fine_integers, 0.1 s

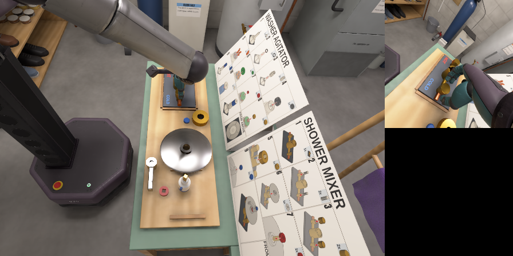R 535 -44 82, 0 0 -100, -7 100 0, 41, tips 15 19 124, 24 74 125, 6 75 125, -10 40 66, -22 39 59. Base. Camera 506 -571 668, 10 53 -84, 100 -4 9
53488,-4360,8187,1134,-31382,51,4072,1511,1876,12417,2384,7427,12475,630,7468,12498,-975,4036,6594,-2156,3922,5919,0,0,0

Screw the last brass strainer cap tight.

53479,-4374,7421,1107,-31382,50,3239,1511,2376,12417,2384,7127,12475,630,7068,12498,-975,4036,6604,-2124,3904,5866,1,-8,0
